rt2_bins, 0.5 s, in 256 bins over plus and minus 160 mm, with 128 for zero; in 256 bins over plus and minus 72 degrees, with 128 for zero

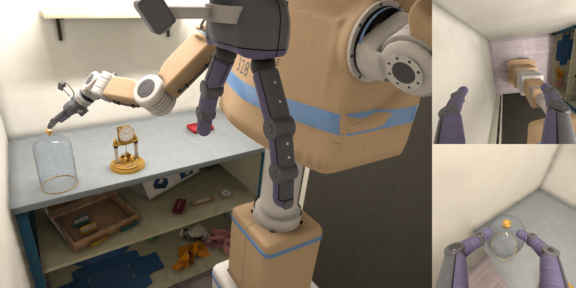R 491 -650 1069, 60 -47 -64, -62 -78 0, 43, tips 0 -30 146, 0 30 147. L 332 308 1368, 0 0 -100, 0 -100 0, 126, tips 0 75 146, 0 -74 147. Base. Camera 478 546 1507, -42 -80 -43, -89 45 4

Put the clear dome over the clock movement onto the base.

0 144 109 110 128 128 128 200 128 133 127 128 121 128 128 128 128 128 128 128 0 128 128 128 128 128 128 128 128 128
